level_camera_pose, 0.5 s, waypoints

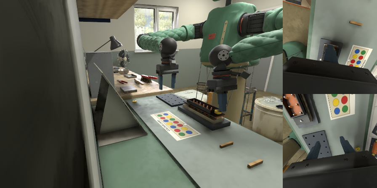R 133 202 770, 0 100 1, -93 0 -36, 64. L 324 243 549, 6 98 -18, -94 0 -35, 0. Base. Camera 1193, -1 30 95, 100 3 0
R533550442500600501407500464064 L581561387506598482406500465000 B500500500

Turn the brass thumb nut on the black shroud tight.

R533551442500600500406500465064 L577562386507598482407500464000 B500500501
